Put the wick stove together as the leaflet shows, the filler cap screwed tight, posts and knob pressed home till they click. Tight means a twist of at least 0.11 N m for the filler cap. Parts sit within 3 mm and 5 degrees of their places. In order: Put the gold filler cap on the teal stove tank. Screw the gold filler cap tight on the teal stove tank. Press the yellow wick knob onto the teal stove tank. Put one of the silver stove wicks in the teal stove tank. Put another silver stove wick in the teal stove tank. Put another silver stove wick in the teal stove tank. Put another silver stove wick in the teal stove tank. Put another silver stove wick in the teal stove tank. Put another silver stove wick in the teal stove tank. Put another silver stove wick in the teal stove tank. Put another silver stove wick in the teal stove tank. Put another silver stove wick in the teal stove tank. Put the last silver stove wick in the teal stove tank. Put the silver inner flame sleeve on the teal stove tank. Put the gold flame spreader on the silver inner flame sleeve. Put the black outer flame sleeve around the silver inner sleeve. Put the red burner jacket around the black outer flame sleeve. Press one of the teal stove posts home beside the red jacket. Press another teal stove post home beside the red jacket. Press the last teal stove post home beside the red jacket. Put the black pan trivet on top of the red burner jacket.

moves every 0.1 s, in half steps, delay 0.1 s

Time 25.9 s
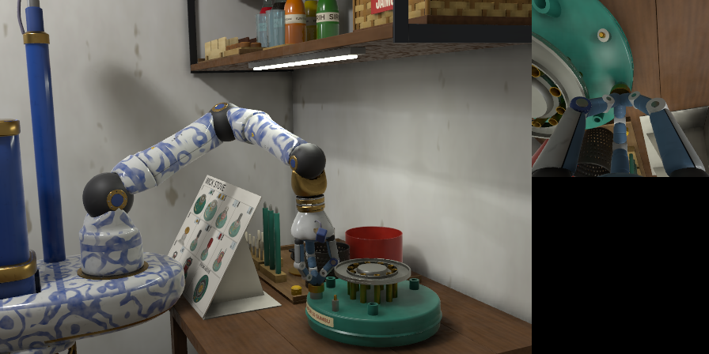C509 R524607560505600500408504539000t500493643i505503643m494502643e476526624

R498502500t500517490i478487482m523488482
R498490500500492502500t500518489i477487481m524487481
R498486500498452500500m524487480
R500488500496408500500m524487481e489472487
R500496500494384500500t500517489i479488482m523488482e489470483
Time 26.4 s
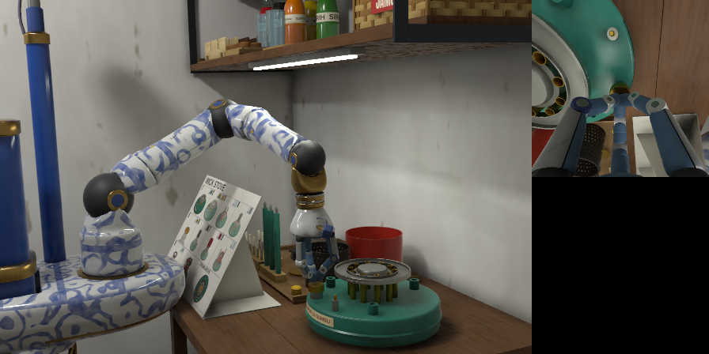C509 R524605560504600500400504506000t500493644i505503643m494502644e475522622

R502500500494378500500t500516490i479488483m522489483
R500500500494378500500t500515491i480489485m521489484
R500500498496378500500e488468475
R500500500496378500500i481489485m520489485
R500500500494378500500t500510495i487492491m514493491
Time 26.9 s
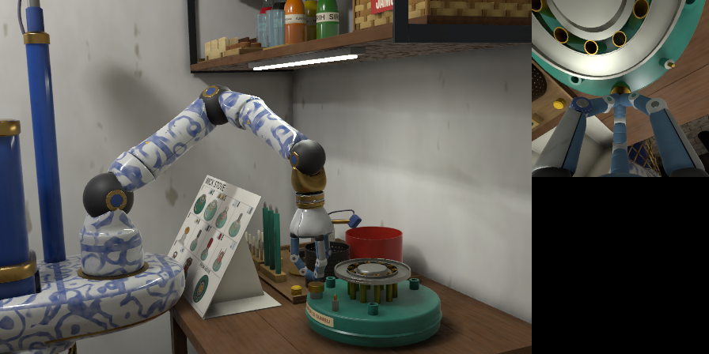C509 R524605560504600500451502413000t500493644i505503644m494502644e471513616

R500498500494380500500t500503499i495497497m506497497
R500498500494380500500t500497501i502501501m499501501e486472469
R502500500496378502500t500496502i505502503m495503503
R500500500496378502500t500499500i501500500m500501500
R500500498494380500500t500503498i496498497m504498497
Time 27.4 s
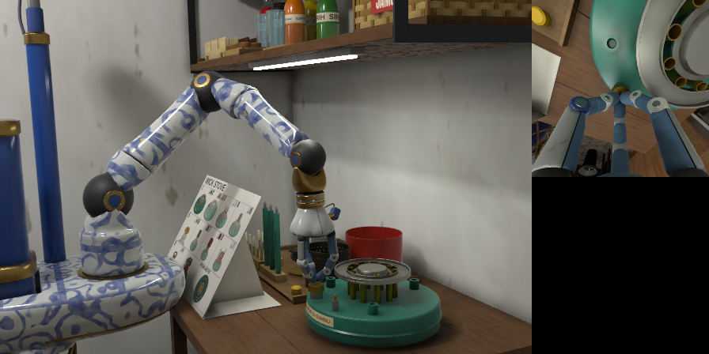C509 R524605560504600500556498417004t500489646i509504646m491504646e467505607

R500500500494378500500t500509495i488493492m513493492e486478469
R500500500494378500500t500514492i483490488m518490487
R500500500496378502500
R498500500496380502500t500506497i491496495m508495495
R500500500494380500500t500499500i500501500m500499500e490486471
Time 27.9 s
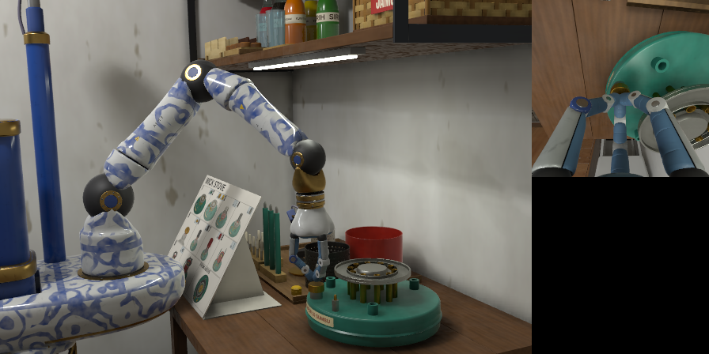C509 R524605560504600500599496513000t500492644i506502644m494502644e464500598

R500500500494378500500t500498501i501501501m498501501
R500500500494378502500
R500500498496380500500
R500500500496380500500t500508496i490495494m510494494
R500498500494378500500t500516491i481489486m520489486e492494475
